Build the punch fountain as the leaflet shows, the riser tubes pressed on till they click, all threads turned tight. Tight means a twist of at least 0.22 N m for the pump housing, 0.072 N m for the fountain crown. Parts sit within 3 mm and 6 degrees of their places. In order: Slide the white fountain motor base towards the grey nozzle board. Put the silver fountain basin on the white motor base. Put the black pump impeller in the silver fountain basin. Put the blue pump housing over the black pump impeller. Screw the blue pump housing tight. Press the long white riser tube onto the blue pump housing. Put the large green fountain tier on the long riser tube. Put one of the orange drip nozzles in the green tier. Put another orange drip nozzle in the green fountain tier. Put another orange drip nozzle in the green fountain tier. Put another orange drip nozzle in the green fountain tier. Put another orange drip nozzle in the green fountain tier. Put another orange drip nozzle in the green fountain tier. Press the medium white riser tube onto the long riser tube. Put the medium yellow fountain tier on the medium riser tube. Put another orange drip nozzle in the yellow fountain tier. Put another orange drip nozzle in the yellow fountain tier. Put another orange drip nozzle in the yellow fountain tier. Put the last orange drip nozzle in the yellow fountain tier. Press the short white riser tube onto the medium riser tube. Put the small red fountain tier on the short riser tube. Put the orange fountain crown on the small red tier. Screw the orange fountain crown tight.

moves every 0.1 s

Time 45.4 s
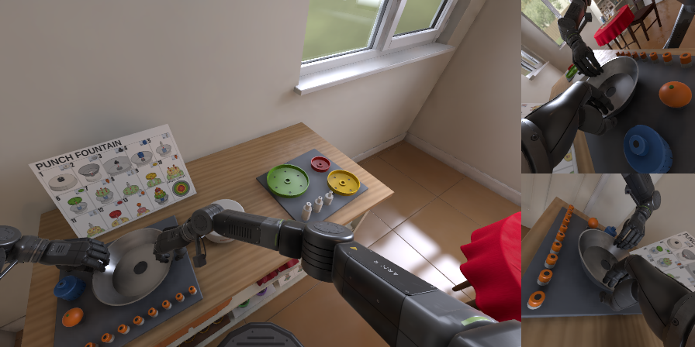C546 R434662318479598497403479485015t515531624i521562625m504560625r488561622l472561610e537601298 L381662310521598503403521485012t515467625i521440626m504440626r488439622l472438609e385603245 E500546

Rt500503500i500495500m500495500r500495500l500494500 Lt500495500i500506500m500505500r500505500l500506500
Rt500503500i500495500m500495500r500495500l500494500 L501499500t500495500i500506500m500506500r500505500l500506500
Rt500503500i500495500m500495500r500495500l500495500 L501499499t500495500i500506500m500506500r500505500l500506500
Rt500503501i500495500m500499500r500500499l500500499 Lt500498500m500501500r500506500l500505500
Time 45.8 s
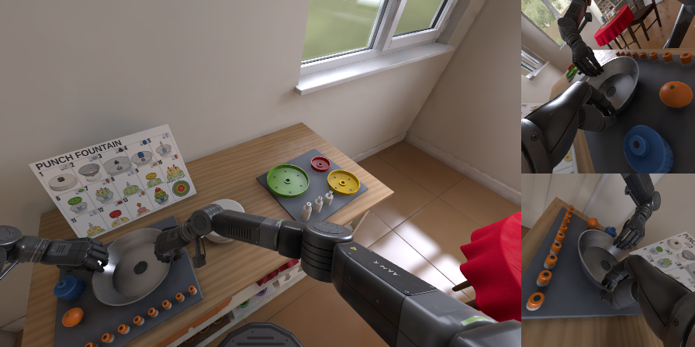C546 R434662318479598497403479485006t515535624i521556625m504556626r487556622l472555610e537601298 L382662310521598503403521485003t515463625i521446626m504445626r487445622l472445610e385603245 E500546

Rt500504500i500495500r500501500 Lt501488496i499507497m500503498r500502499l500504500
Rt500505500i500498500 Lt503475489i499512494m500506496r501504498l501502499
Rt500506500i500500499r500501500 Lt504467483i499516491m501508495r501506497l501502499
Rt500505498i500494498m500497499r500499499 Lr501505498
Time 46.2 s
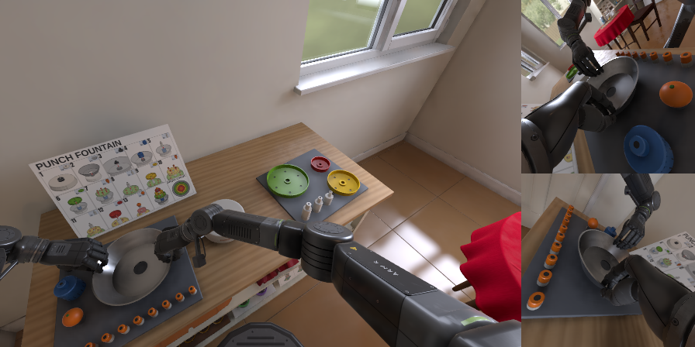C546 R434662318479598497403479485003t515538625i521556626m504557626r487558622l472556609e537601298 L382662310521598504403521486000t516462624i524448625m504446625r488446622l472448609e385603245 E500546

Rt501516493i499487495m500493497r500497499 Lt503468484i497516493m501509496
Rt503527487i498481492m500490495r501496499l501499500
Rt504530485i498480491m500490495r501496499
hold
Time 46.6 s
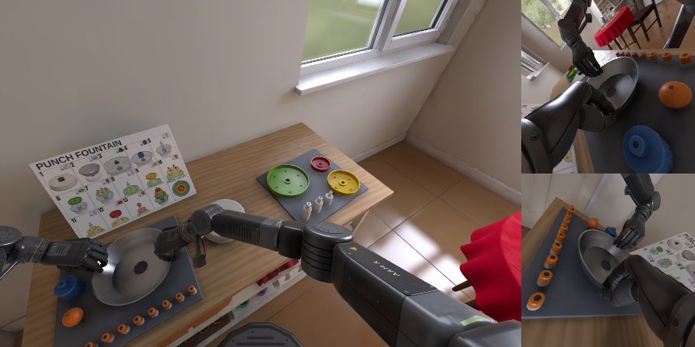C546 R434662318479598497403479485000t515539624i519553625m503555625r488556621l473556609e537602298 L382662310521598504403522486000t515462624i521448625m505446625r488446622l472449609e385603245 E500546

hold
R502493500r500497499 L501493500
R504486501 L503486502
R512480506500501499500 L510479508
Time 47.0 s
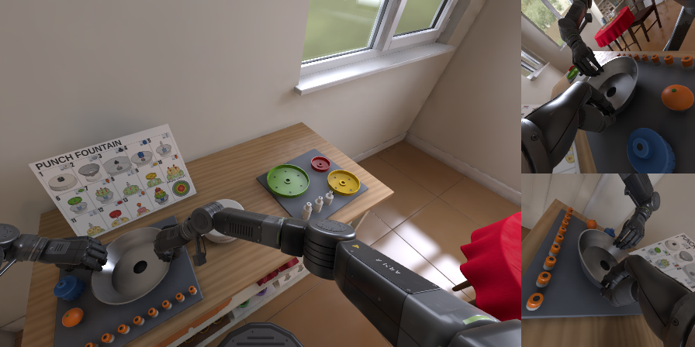C546 R435659318479598497403479485000t517539624i522553626m503555625r488555621l473555609e539601298 L383659310521598503403521486000t515462624i521448625m505446625r488446622l473449609e385603244 E500546

R522478513 L520477515500501501500
R532480519500502499500e528489515 L530479522
R539482524500503500500e533489514 L537481528500502501500
R542484525 L540483530t505468484
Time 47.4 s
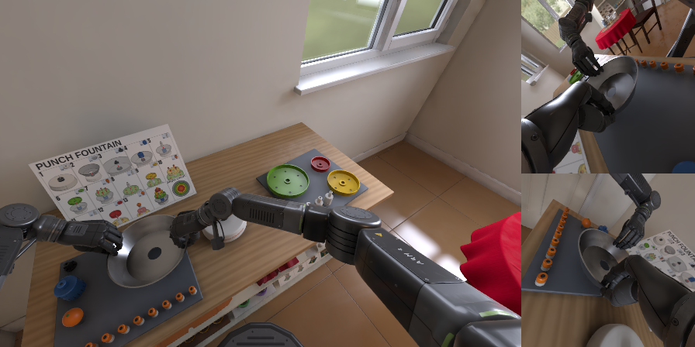C546 R448652327479598498403479488000t517539624i522553626m503555625r488555621l473555609e551597304 L395651320521598502403521488000t515461624i521447625m505446625r488446622l473449609e386604247 E500546

R542484526500502499500 L540483530501502500500
R541484525500503499500 L539484530501502500500
R541484525500503499500t501530485 L539483530501502501500
R542485525499503499500 L540483530500502501500
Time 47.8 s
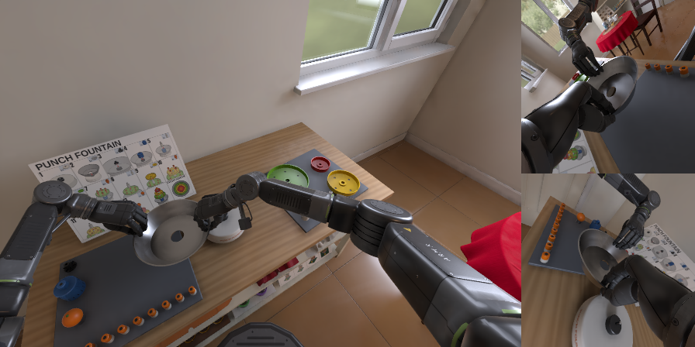C546 R465646337479598499403479491000t517539624i522553626m503555625r488555621l473555609e564595306 L412646332521598502403521492000t515461624i521447625m505446625r488446622l473449609e391606257 E500546

R543486526 L541484530500502501500
R543487526500502499500 L541486531
R543490526500503499500e524490501 L541489531501502501500
R542493525500503499500e522491500 L540492530
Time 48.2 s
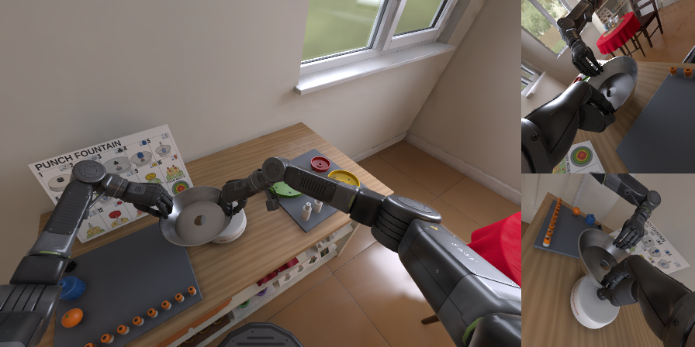C546 R481642348479598499402479495000t517539624i522553626m503555625r488555621l473555609e575592306 L428641345521598501402521495000t515461624i521447625m505446625r488446622l473449609e398607270 E500546

R540495524500503499500e517493500 L538494529501502501500
R534498520e513496499 L533497524
R527501516e507497499 L526499519501501500500
R517505509500501499500 L515503511t506468484
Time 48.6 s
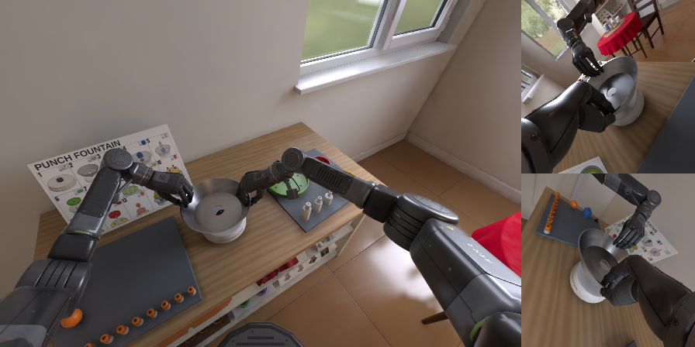C546 R494642356479598499402479497000t517539624i522553626m503555625r488555621l473555609e580590305 L441641354522598500402522498000t515461624i521447625m505446625r488446622l473449609e406607281 E500546

R508506504 L507505506501500501500
R503506500 L502505501
L500502500
hold
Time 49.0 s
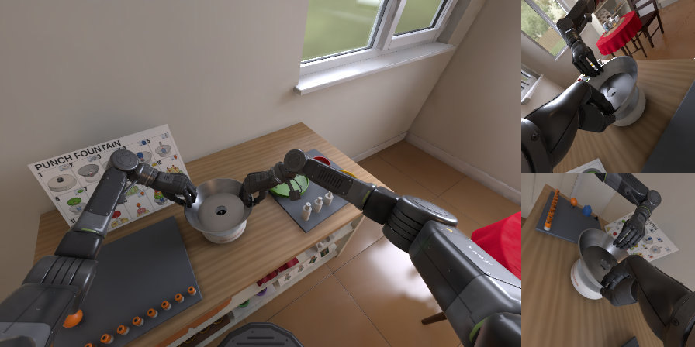C546 R495644357479598500402479497000t517539624i522553626m503555625r488555621l473555609e581591305 L442644355521598500402521498000t515461624i521447625m505446625r488446622l473449609e409607282 E500546

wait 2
R502500499
R502501499t500530485m502491495 L500500500
R501502499 L500501500
R501501500 L500501500
